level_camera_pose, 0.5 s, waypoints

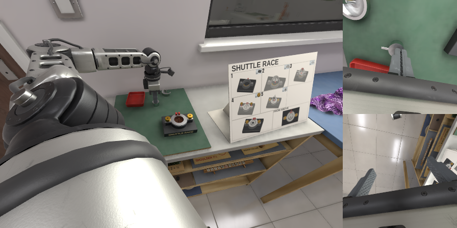R 299 80 -24, 0 100 0, -57 0 82, 110. L -80 403 508, 0 100 0, 16 0 -99, 2. Base. Head 55 45. Camera 452, 0 70 71, 100 0 0
R575520244500600500443500582110 L480601377500600500516500401002 B500500500 E500500

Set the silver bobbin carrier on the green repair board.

L480598377500600500516500401021
